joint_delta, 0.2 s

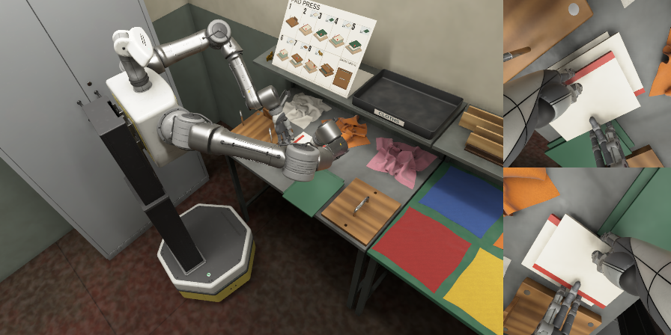R joints 58 72 -88 85 -50 53 -94, 556 -257 907, -11 93 -34, 1 -34 -94, 23, tips 30 104 101, 29 159 99, 6 128 133, -19 161 100. L joints 95 16 -117 98 60 -15 -133, 560 -224 905, 16 -92 -35, 14 -33 93, 22, tips 30 -105 101, 28 -157 103, 6 -128 133, -19 -161 100. Torso joints 772. Base. Camera -132 -1103 2050, 29 58 -76, 81 -57 -14

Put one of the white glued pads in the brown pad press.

R491499509501517502488498t500500500i500496505r500495506 L479506520496468496507498t500501500i501502502m500500500r501504506
